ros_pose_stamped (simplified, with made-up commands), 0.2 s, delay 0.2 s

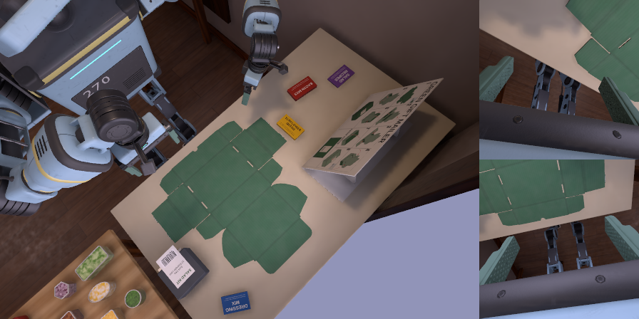R 464 -52 414, 0 0 -100, 0 -100 0, 110. L 373 339 152, -9 -24 -97, 43 -88 18, 110. Base. Camera 808 -20 1049, -28 16 -95, 68 73 -9
right_pose: {position: {x: 0.4643, y: -0.0520, z: 0.4136}, orientation: {x: -1.000, y: 0.001, z: 0.000, w: 0.001}}
right_gripper: {position: 0.1100}
left_pose: {position: {x: 0.3731, y: 0.3386, z: 0.1520}, orientation: {x: 0.968, y: 0.215, z: -0.068, w: 0.106}}
left_gripper: {position: 0.1100}
base: {forward: 0.0000, left: 0.0000, turn_left: 0.000}

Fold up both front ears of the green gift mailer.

right_pose: {position: {x: 0.4641, y: -0.0521, z: 0.4143}, orientation: {x: -1.000, y: 0.001, z: 0.000, w: 0.001}}
left_pose: {position: {x: 0.3779, y: 0.2752, z: 0.1340}, orientation: {x: 0.990, y: 0.117, z: -0.045, w: 0.070}}
